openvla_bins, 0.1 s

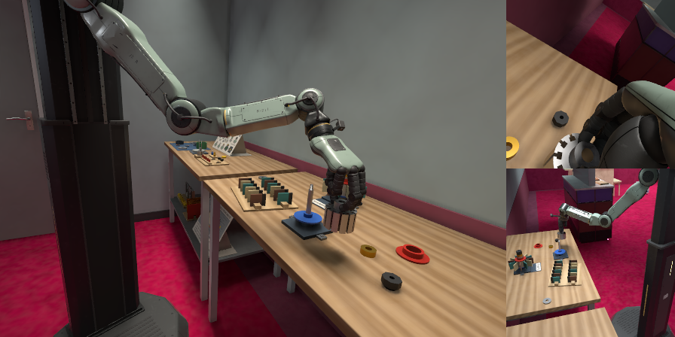R 220 81 602, 2 96 27, 37 24 -90, 25, tips 19 32 149, 31 77 150, 8 75 150, -14 50 69. Base. Camera 372, 6 -97 -24

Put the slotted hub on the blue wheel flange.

127 113 134 128 129 129 22 128 128 128 128 128 128 128 128 128 128 129 127 128 128 128
